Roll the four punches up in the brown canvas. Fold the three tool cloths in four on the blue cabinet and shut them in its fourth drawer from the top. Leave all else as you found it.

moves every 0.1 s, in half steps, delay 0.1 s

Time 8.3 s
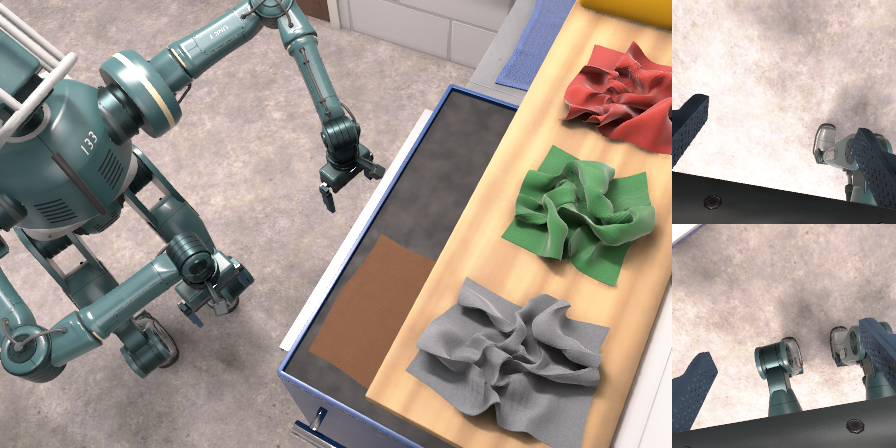C559 R406796381499600500428499431110e343745339 L470811451499600500428500431110e442722512

hold
R500498500 L500498500
R500490500e500490500 L500490500e500490500
R500480500e500480500 L500480500e500478500
R500472500e500470500 L500472500e502470499
R500464500e500462500 L500464500e500462500
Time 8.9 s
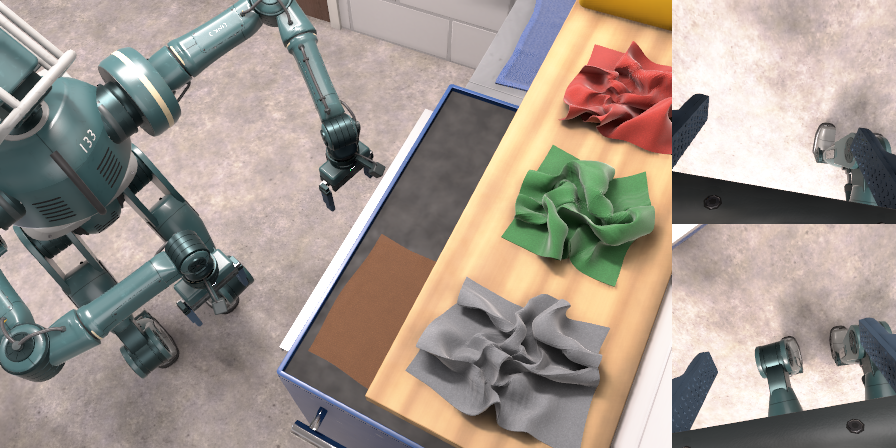C559 R406792381499600500427499431110e343741339 L470808451499600500428500431110e441718512

R500456500e500458500 L500456500e498458501
R500450500e500456500 L500450500e497460504
R500452500e500456500 L500452500e497460504
R500458500e500460500 L500458500e498462501
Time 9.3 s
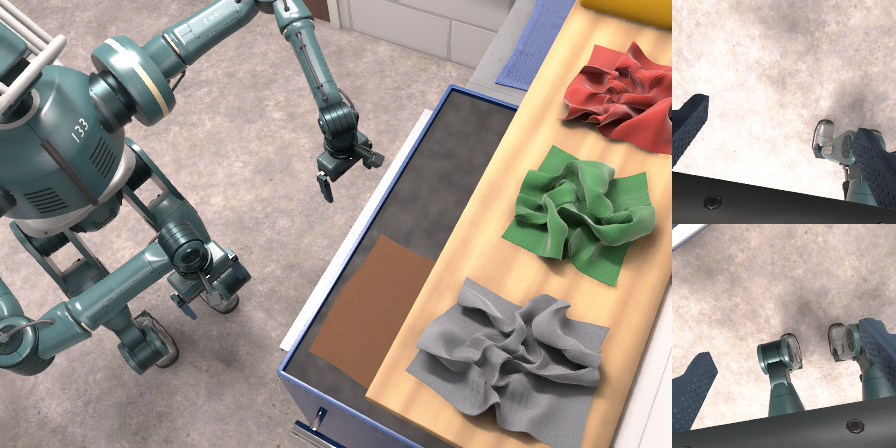C559 R406782381499600500427499431110e343731339 L470798451499600500428500431110e441709513

R500468500e500468500 L498468501e500468500
R500470500e500468500 L500470500e502468499
R500464500e500464500 L500464500e502462499
R500458500e500458500 L500458500e500458500
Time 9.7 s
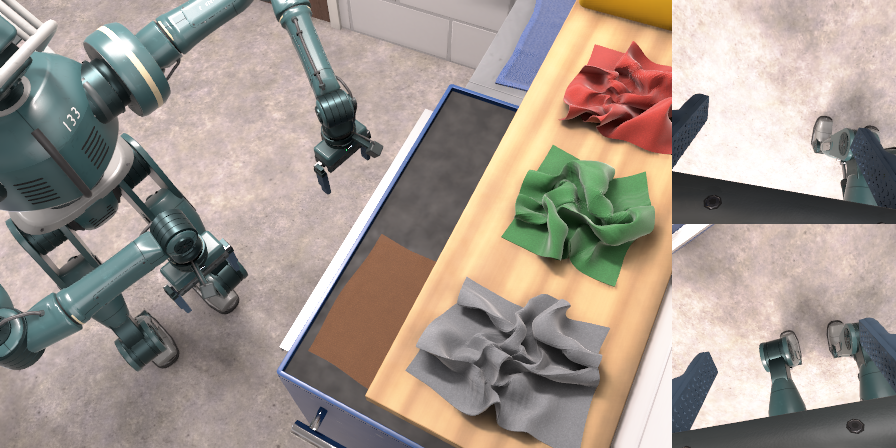C559 R406774381499600500428499431110e343723339 L470790451499600500428500431110e441701513

R500458500e500458500 L500458500e500458500
R500462500e500460500 L500462500e501458497
R500460500e500460500 L500460500e500460500
R500460500e500460500 L500460500e500460500
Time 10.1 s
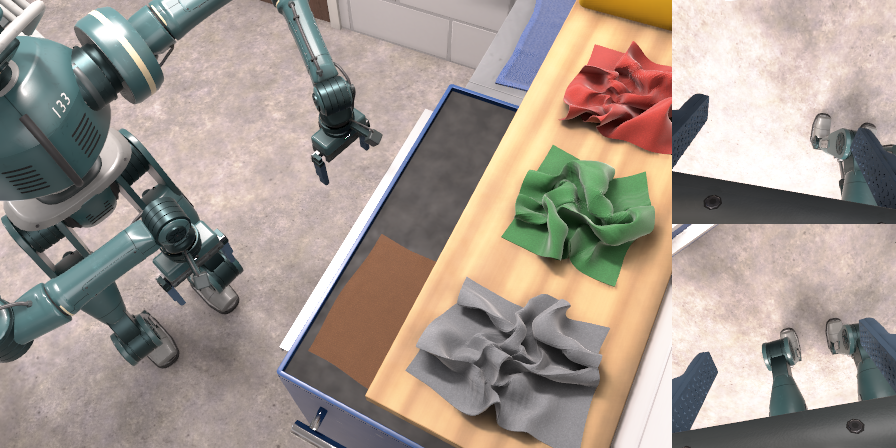C559 R406765381499600500428499431110e343714339 L470781451499600500428500431110e441692513

R500460500e500460500 L500460500e500460500
R500464500e500462500 L500464500e502460499
R500458500e500458500 L500458500e500458500
R500458500e500458500 L500458500e500458500
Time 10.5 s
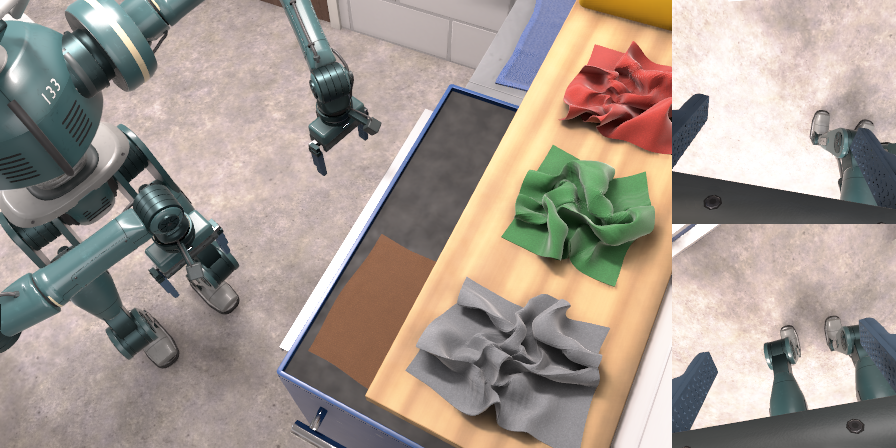C559 R406756381499600500428499431110e343705339 L470772451499600500428500431110e441683512

R500460500e500460500 L500460500e500460500
R500460500e500460500 L500460500e500460500
R500460500e500460500 L500460500e500458500
R500458500e500458500 L500458500e500458500
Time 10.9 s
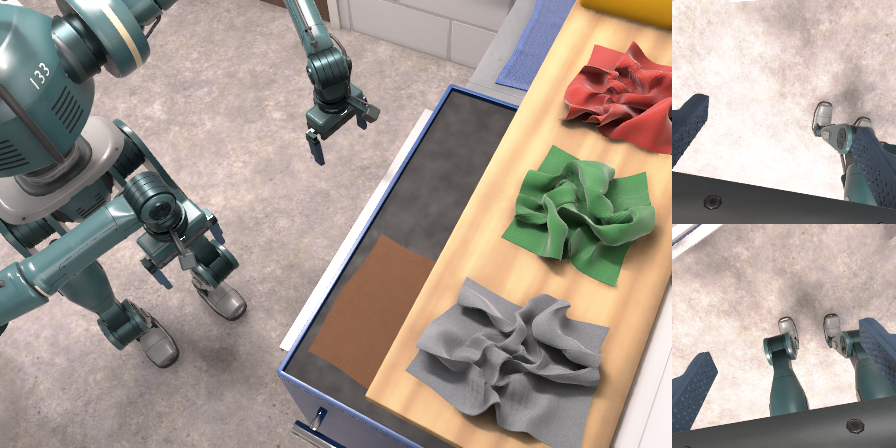C559 R406747381499600500427499431110e343696339 L470762451499600500428500431110e441674512

R500458500e500458500 L500458500e500458500
R500462500e500460500 L500462500e502458499
R500470500e500464500 L500470500e503458496
R500478500e500472500 L500478500e503468496
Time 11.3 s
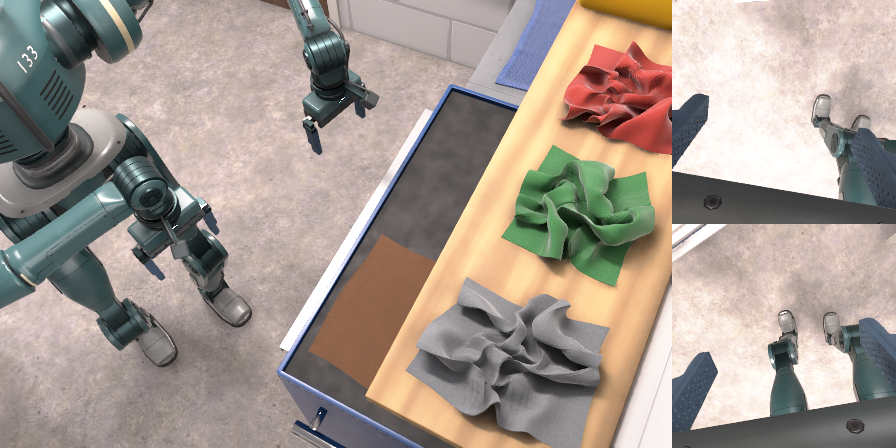C559 R406738381499600500428499431110e343687339 L470754451499600500428500431110e441664512

R500488500 L500488500e501484497
hold
hold
hold
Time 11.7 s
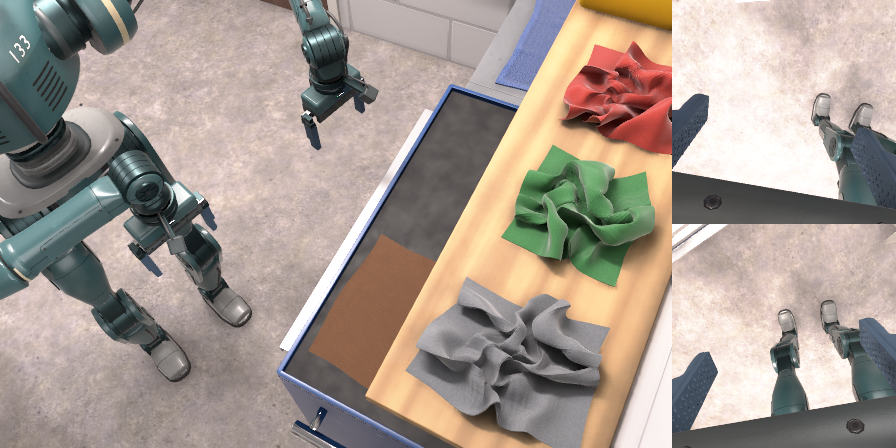C559 R406736381499600500427499431110e343685339 L470752451499600500428500431110e442662512

hold
hold
R501498502
R500500509504502500500
R499502521512504498500 L500498500
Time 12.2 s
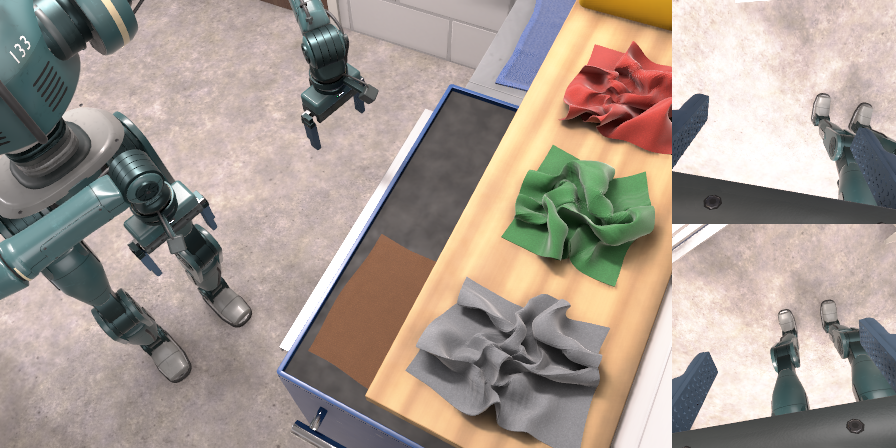C559 R406736382499600501427500432110e343685339 L470752451499600500428500431110e441662512

R499502532520506499500e493504495
R499502541526508498500e493506495
R500498552530510498500e494514497
R501494563538514498500e491520496
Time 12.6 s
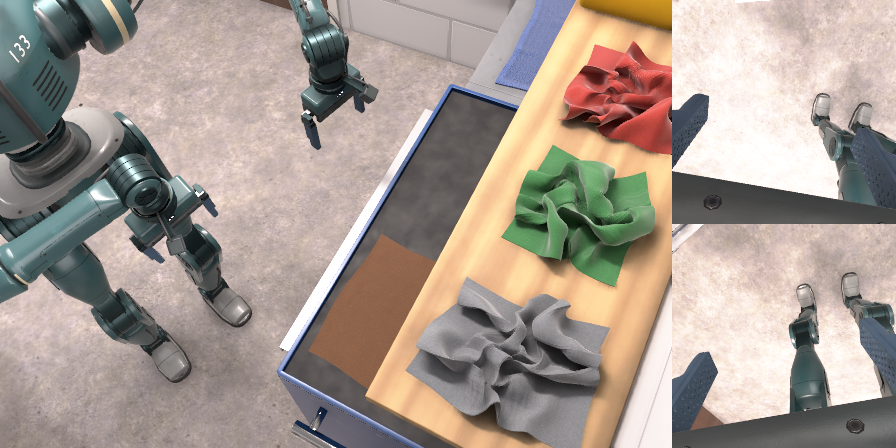C559 R406736391501598520423514437110e342688338 L470751451499600500428500431110e441662512

R501486572547518500500e487522493
R501474579553522502500e485524492
R501462580558526503500e482524491
R506450580562530506500e480530492
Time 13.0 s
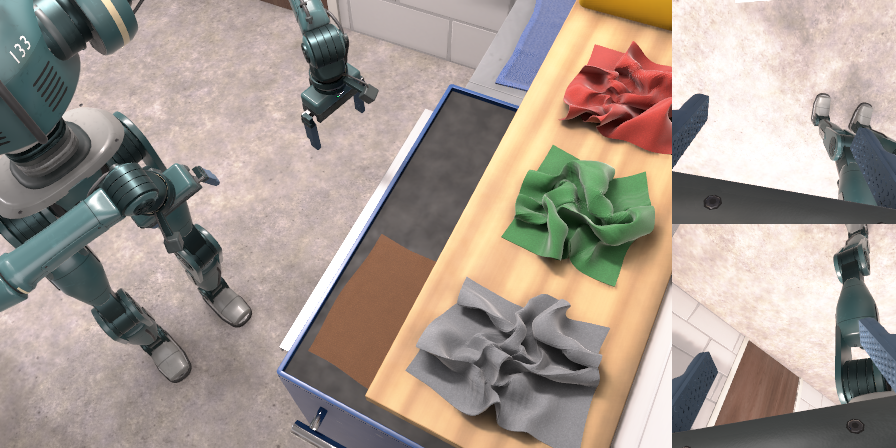C559 R406731408506583555414533461110e339693336 L470751451499600500428500431110e441662512

R511434573568534510500e478534493
R515420564574536516500e477536494
R521408548578540520500e475536495
R528398528581544525500e472538494
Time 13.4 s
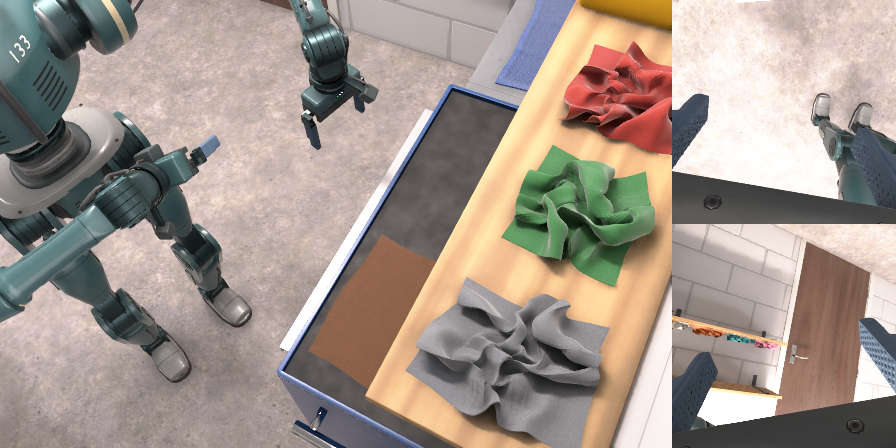C559 R409714422520544588405531506110e334700335 L470751451499600500428500431110e442662512

R536394504585546532500e471540497
R544396477587546538500e467540497
R550406449588546544500e465538498
R552422423592546551500e462538497
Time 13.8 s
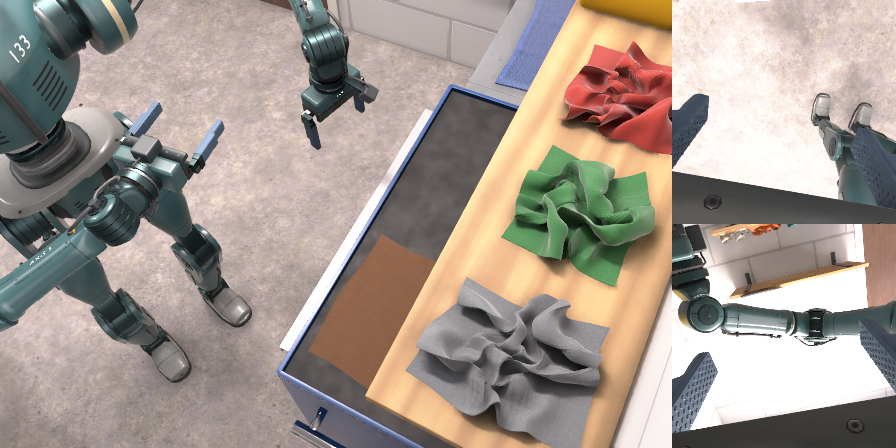C559 R419691418547494588413484546110e327708334 L470751451499600500428500431110e442662512

R552442401592546556500e461536498
R548464385592542560500e460530496
R540486378595540561500
R529508374596538563500
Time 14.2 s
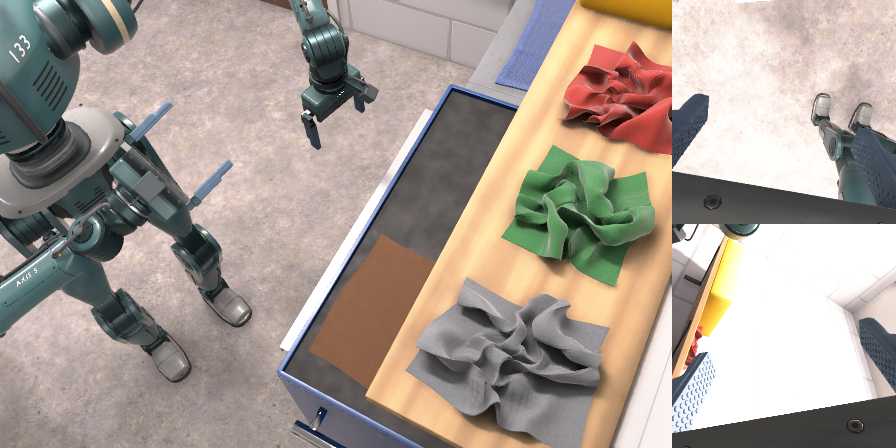C559 R430682390584474547458413526110e318714333 L470751451499600500428500431110e441662512

R517526376596536563500
R502540384595534561500
R487550394593534557500
R471556405591536554500e463498490
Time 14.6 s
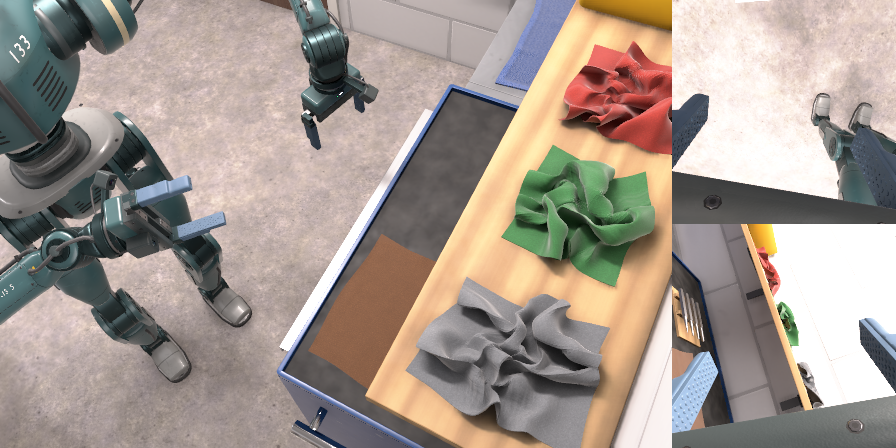C559 R431690368599493515498405470110e309715331 L470751451499600500428500431110e441662512

R457560418589538550500e464492487
R447562433586540548500e466488486
R436564446583542547500e467486488
R425564456575544544500e467484488
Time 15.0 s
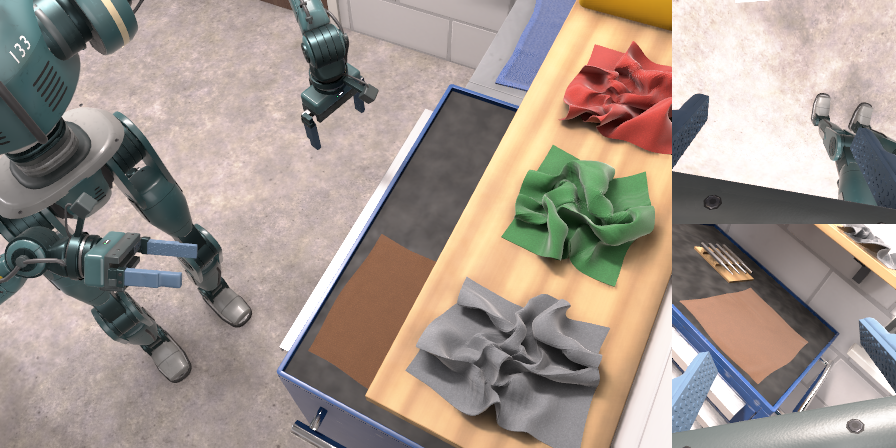C559 R417706351593535491509454412110e301713328 L470751451499600500428500431110e441662512

R415562468567546542500e468484490
R409556477560546541500e470484491
R406550484553546540500e473486492
R404544489545546539500e473486492
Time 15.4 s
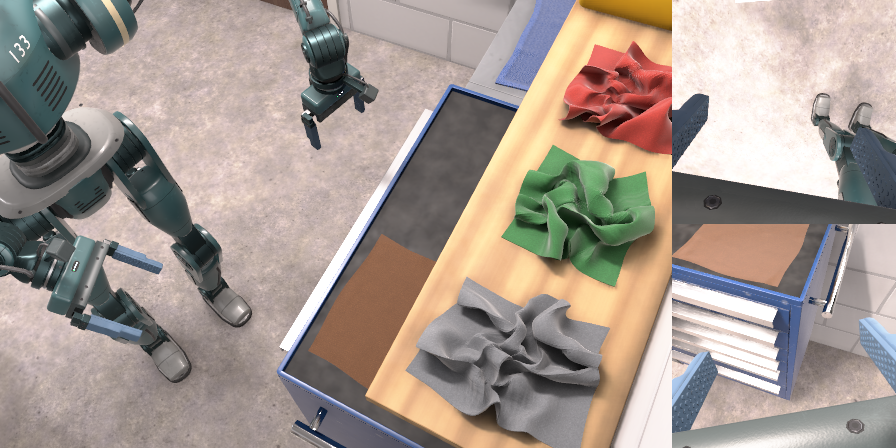C559 R399717347575564485487491401110e294710326 L470751451499600500428500431110e441662512

R404538494537544537500e477484494
R405530495531542533500
R409524498526540532500
R414518500520538530500
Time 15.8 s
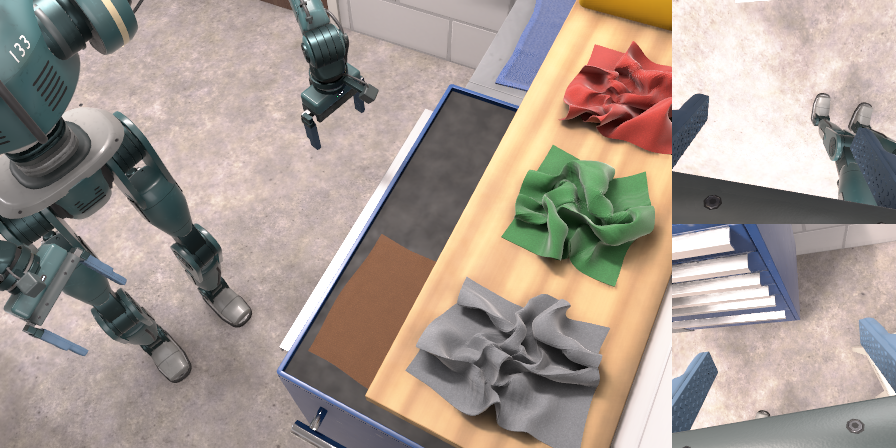C559 R378724346550585483456508411110e288707325 L470751451499600500428500431110e441662512

R421514501515534528500
R429508499510528524500
R436504499507524521500
R446502501505522518500
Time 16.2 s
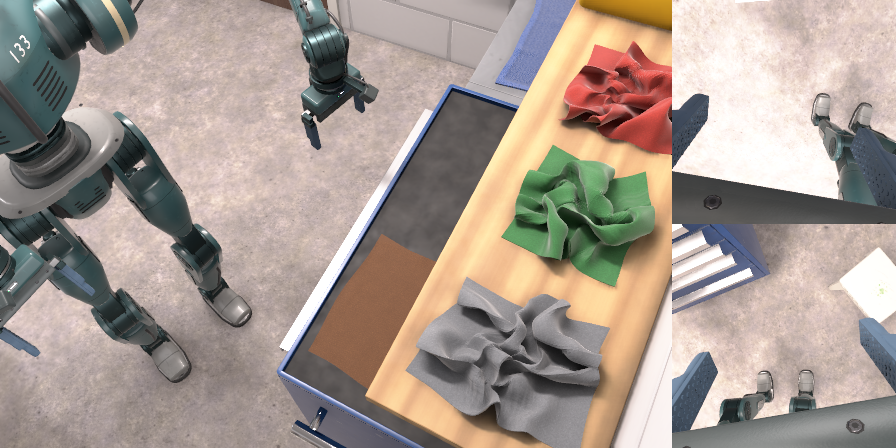C559 R361726346529594482436505424110e284705324 L470751451499600500428500431110e441662512

R460500501503518514500
R470500500501512511500
R479500499501508506500
R488500499500504504500
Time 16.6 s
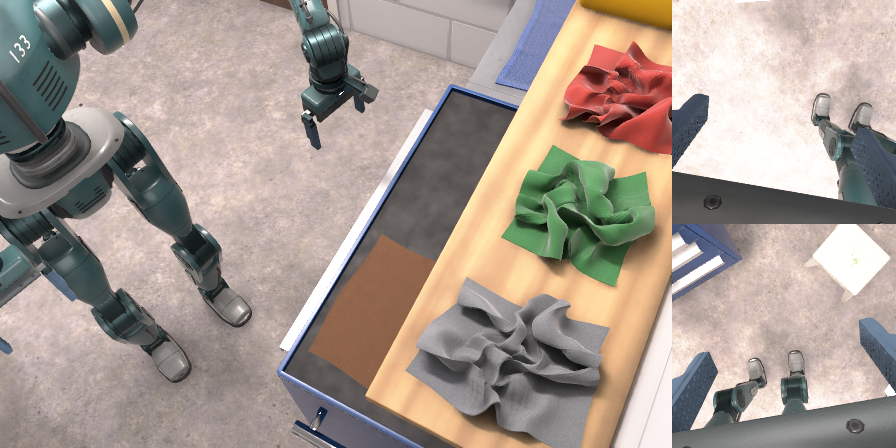C559 R354726346519596481428501431110e282704324 L470751451499600500428500431110e441662512

hold
hold
L490494489496500497496
L479484477495500494489
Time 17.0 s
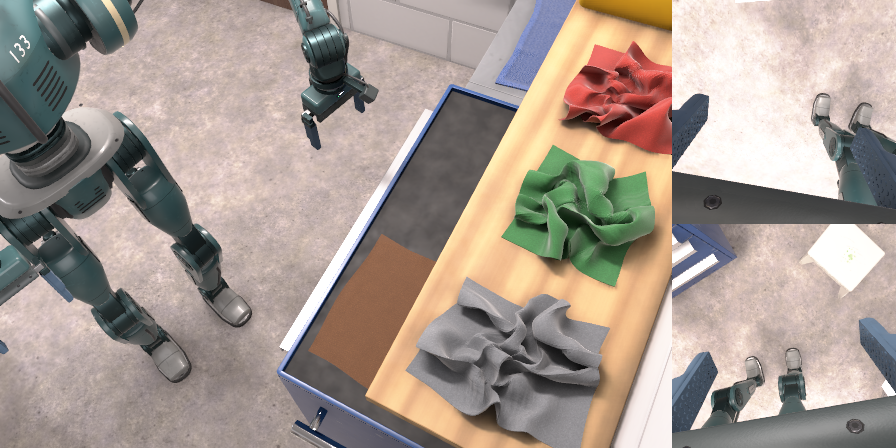C559 R354726346518597481427500431110e282704324 L469751450500600499428499431110e441662512

L466474466492500493500
L457470457490500489491
L454468452489500488500
L454466452487500489493
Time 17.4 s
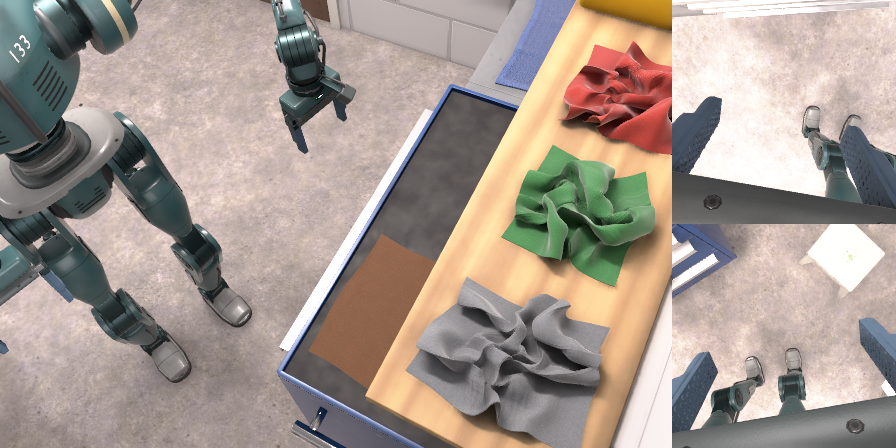C559 R354726346518597481428500431110e282704324 L461745441508599492428500431092e440660513

L454466452488500490500
L453466453488500490493
L453466453487500489500
L453466450487502489492e504476478
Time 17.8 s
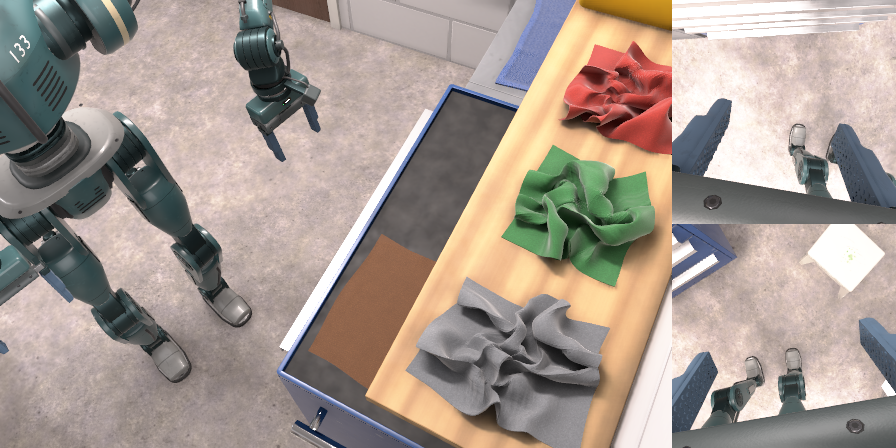C559 R354726346518597481428500431110e282704324 L450737431516597483428500431078e440655510

L454466452488502490500
L453466453488500490493
L452466451487500489500
L454466452487500489497
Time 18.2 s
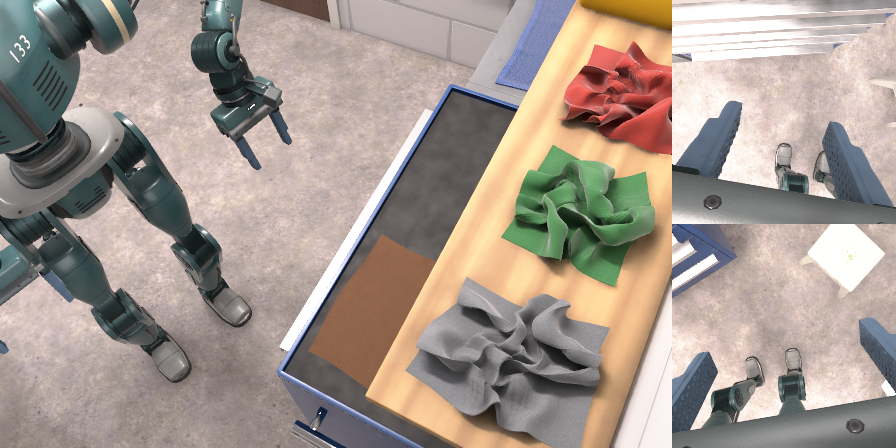C559 R354726346518597481428500431110e282704324 L440729420525593474428500431063e441647501

L464472462491500491500
L475482474493500495500
L486490487
hold
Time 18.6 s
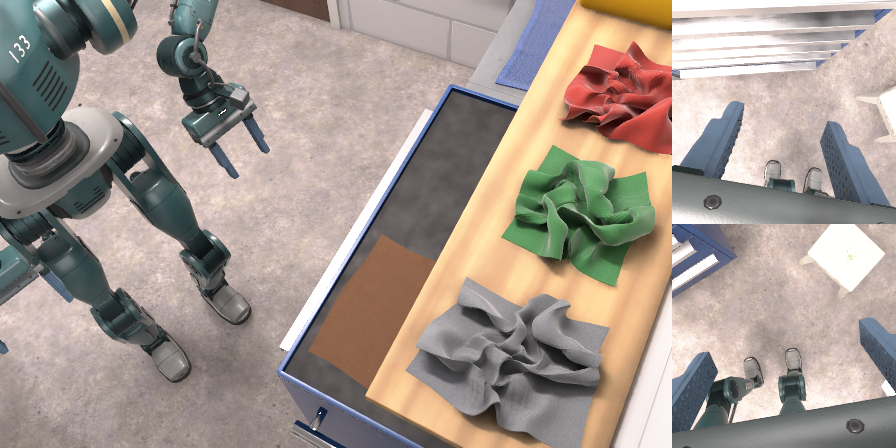C559 R354726346518597481428500431110e282704324 L434725414529591469428500431060e441642494

hold
hold
B503501502
B511505507
B522510514
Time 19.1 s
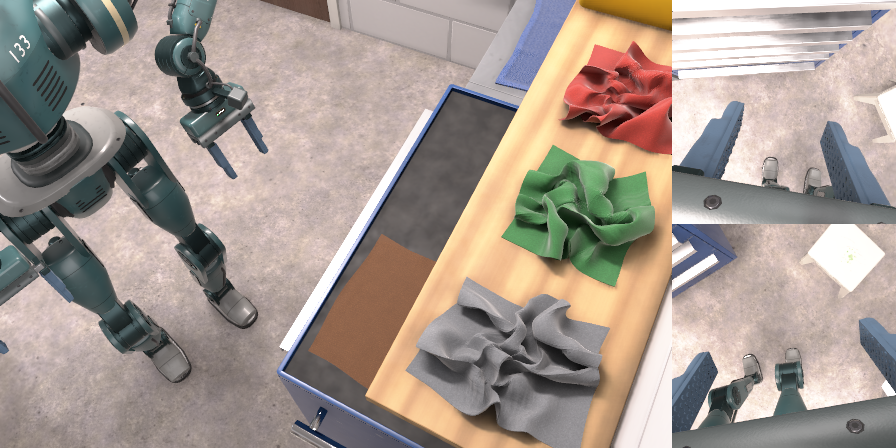C559 R355726346518596481428500431110e285704323 L434724414529591469428500431060e442642495

R506502499 B532515522
B542520528
B549524533
L504502498 B553526536
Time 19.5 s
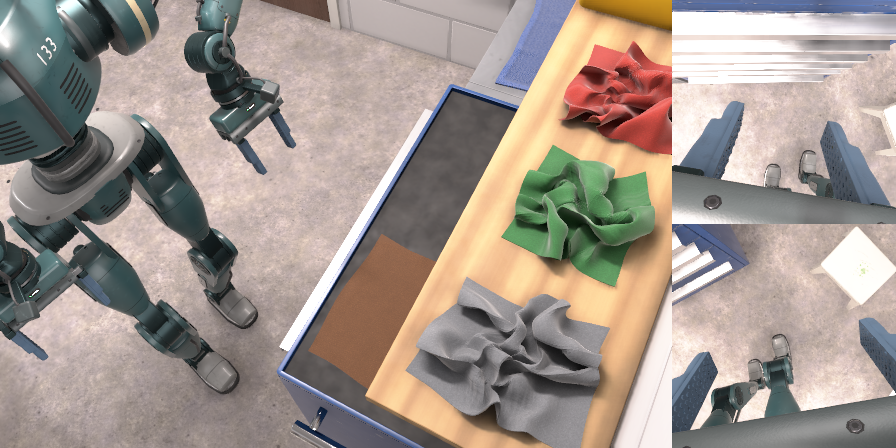C559 R383726342520597483434500425110e314704313 L456725417532591472434500425060e456642498

B556527538
B556527538
B553526537
B548524534
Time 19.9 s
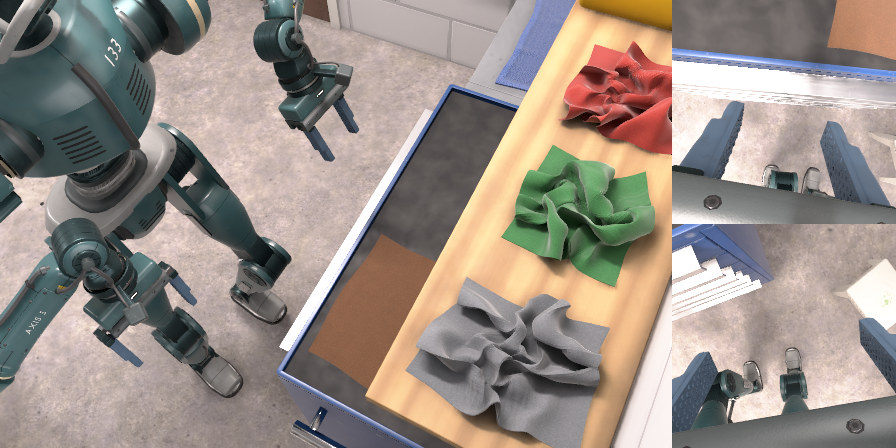C559 R416727340521597485442500418110e356704304 L482725422534591475442500418060e475642504

B542520528
B533515522
B523510516
B512506509
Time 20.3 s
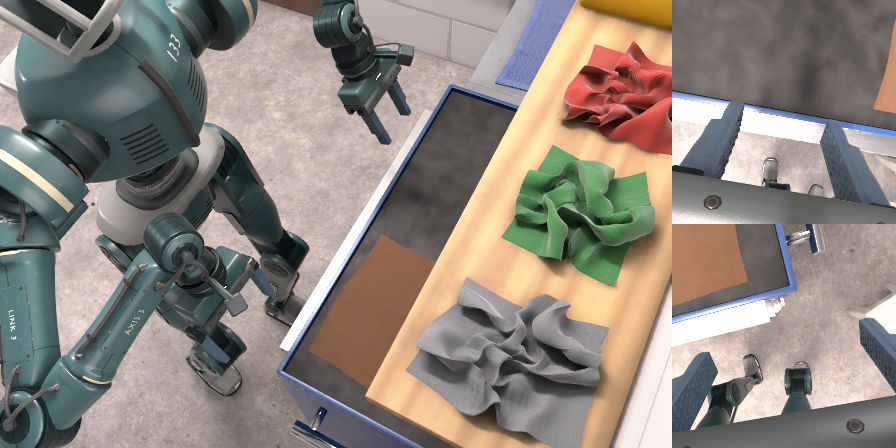C559 R443727341522597487449500414110e382704301 L502725429536591478449499414060e486642508

hold
hold
hold
hold
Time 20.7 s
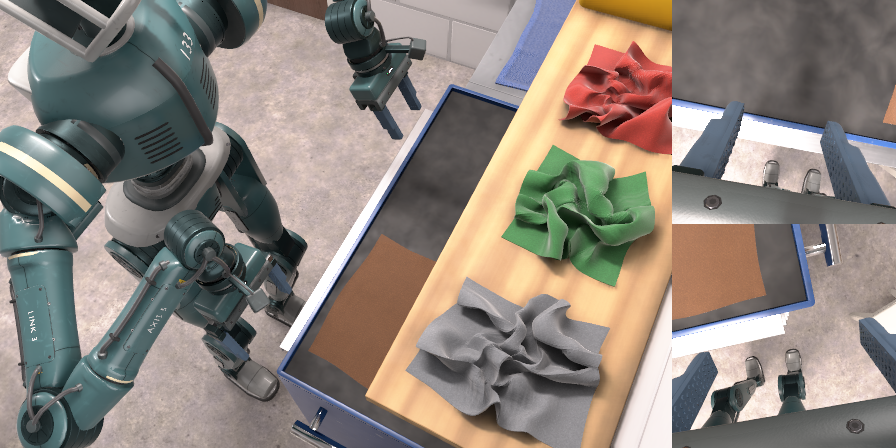C559 R445726342522597487450500413110e383704301 L503725430536591479450500413060e487642509

hold
hold
hold
E498499
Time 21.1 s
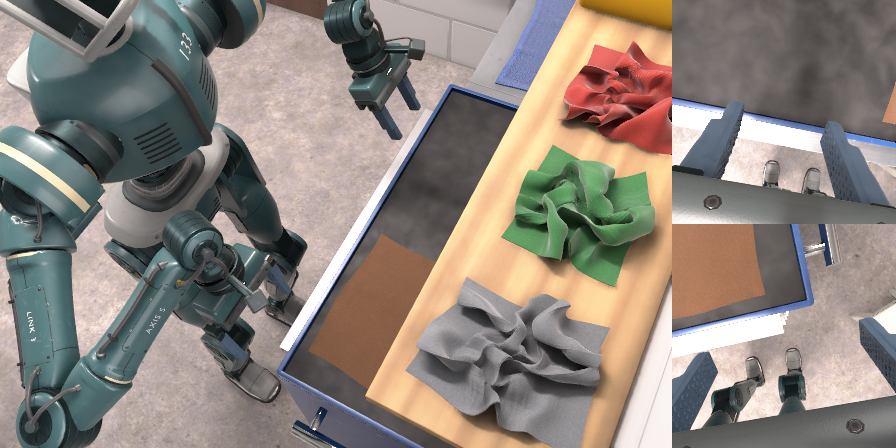C559 R445726342522597487450500413110e383704301 L503725430536591479450500413060e487642509

E482489
E456473
E433459
E429456
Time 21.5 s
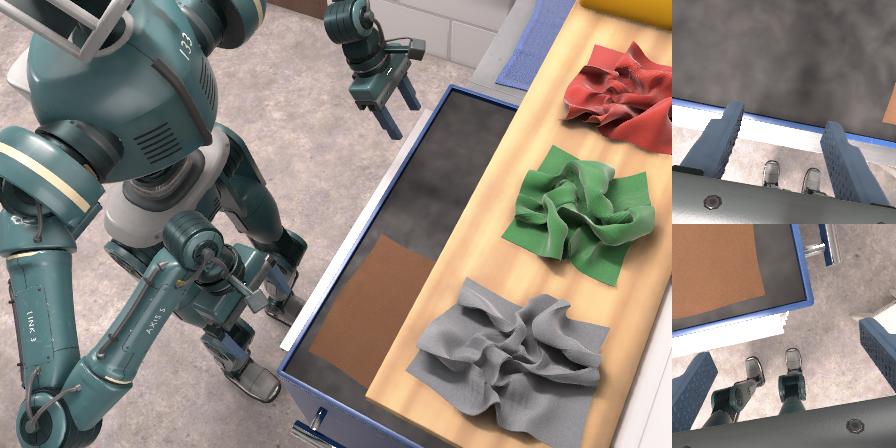C559 R445726342522597487450500413110e383704301 L503725430536591479450500413060e487642509

E448467
hold
hold
hold
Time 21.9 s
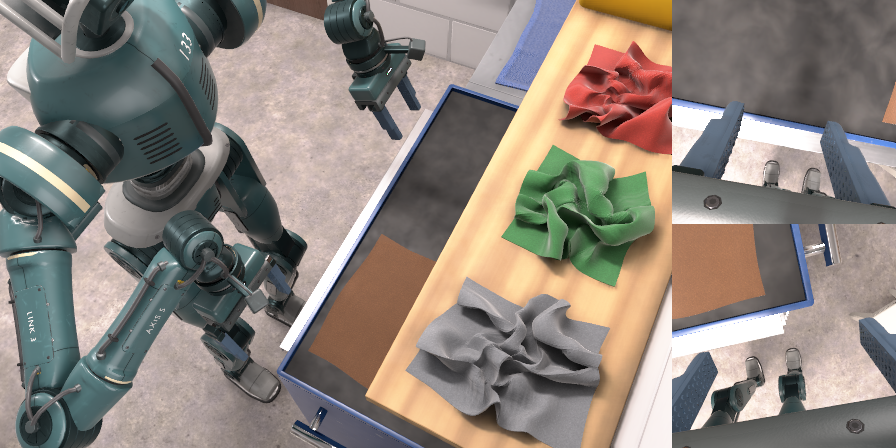C559 R445726342522597487450500413110e383704301 L503725430536591479450500413060e487642509

hold
hold
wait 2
Le507520508
Le513542518
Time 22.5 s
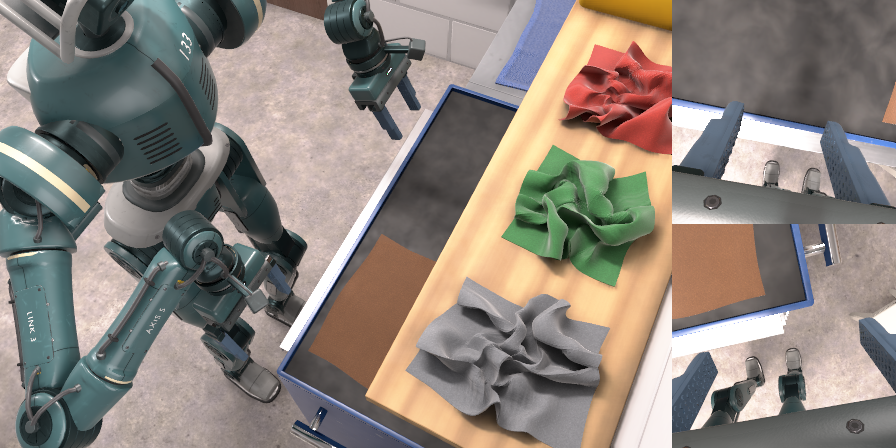C559 R445726342522597487450500413110e383704301 L503725430536591479450500413060e487643510

Le514552517
Le513550518
Le511550512
Le510548510
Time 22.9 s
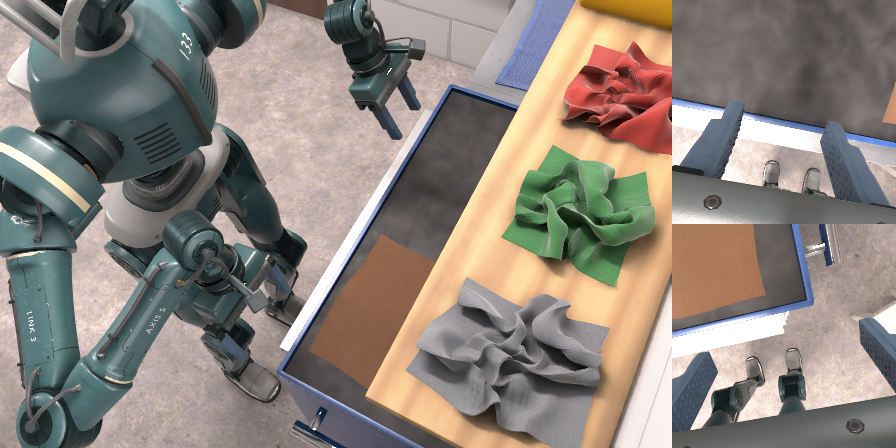C559 R445726342522597487450500413110e383704301 L503725430536591479450500413060e490654513

Le508544509
Le507542508
hold
Le502512499
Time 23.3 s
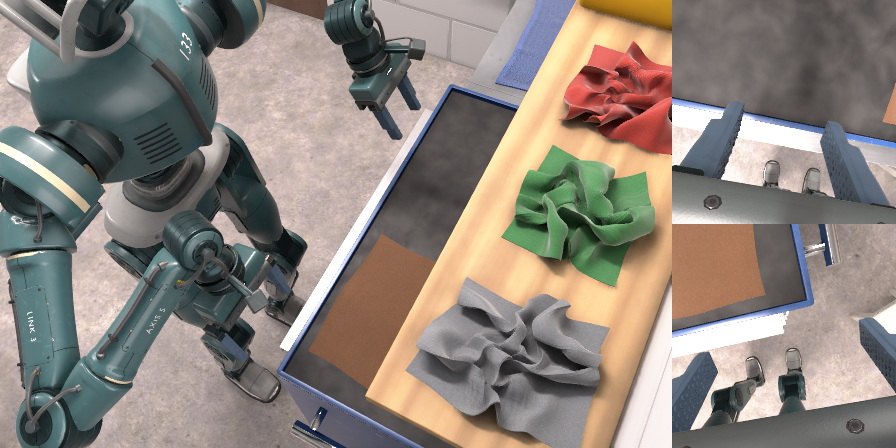C559 R445726342522597487450500413110e383704301 L503725430537591479450500413060e492662515

hold
hold
L499500498500502500497
L504502495502506499500
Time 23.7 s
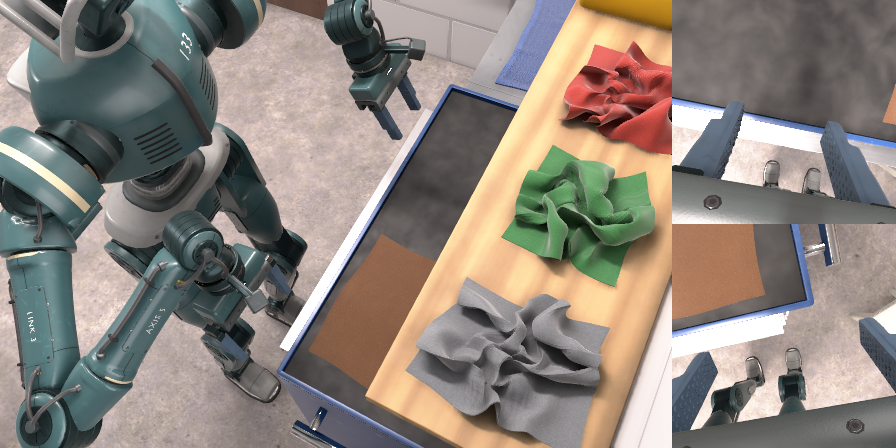C559 R445726342522597487450500413110e383704301 L503725430537591479450500414058e492663515

L511504491505512497500
L518504487509520495500e505478481
L523504484511524491496e506468478
L524504481511528491500e506468474
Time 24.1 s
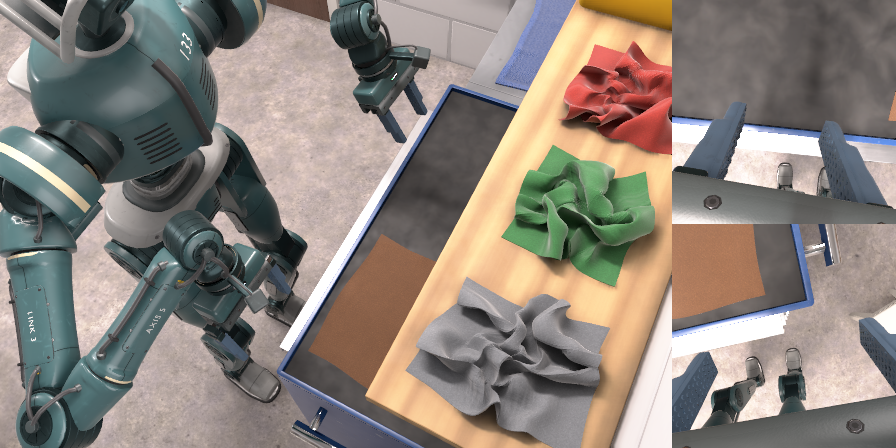C559 R445726342522597487450500413110e383704301 L507726426537590479436508423053e493659512

L524504481511528491497e505468476
L525504483511526491500e505468472
L525504483513528490497e504468470
L524504481513528490500e503468468
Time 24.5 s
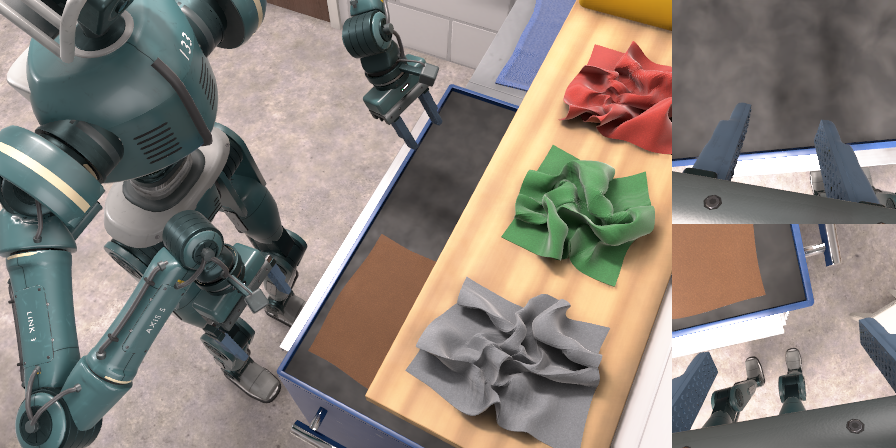C559 R445726342522597487450500413110e383704301 L512727423539590479424518438047e494652505

L524504481511526491497e501470469
L526504480511526491500e503478473
L525504483512528493500
L525504483512528493500
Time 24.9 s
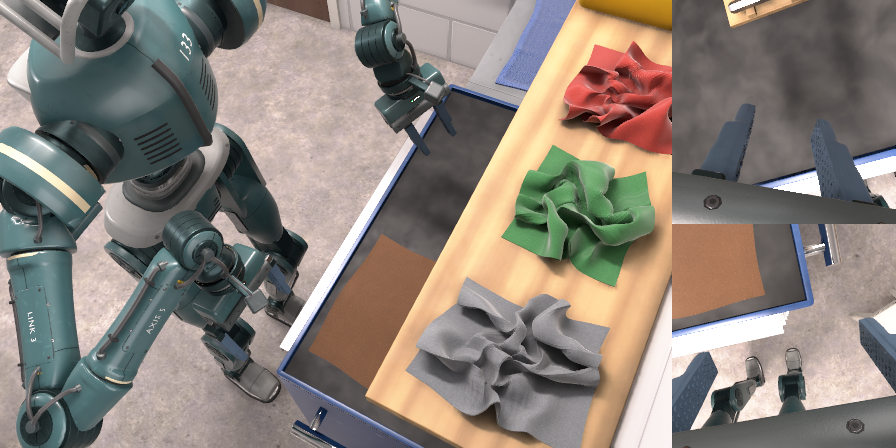C559 R445726342522597487450500413110e383704301 L519728418540589479413529460044e495647499

L524504481511528491495
L524504481511528491500
L524504481511526491497
L524506481511526491500
